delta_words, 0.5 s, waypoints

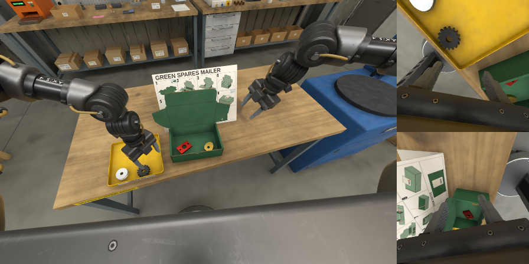R 212 429 415, -30 95 9, 44 23 -87, 60. L -204 538 244, 11 99 -10, 56 2 83, 81. Base. Head -5 55. Camera 641, 0 82 57, 100 0 0

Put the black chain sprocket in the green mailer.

R right 0 L left 52 down 48 near 20 cw 17 tipright 2 close 1 B500500500 E500500
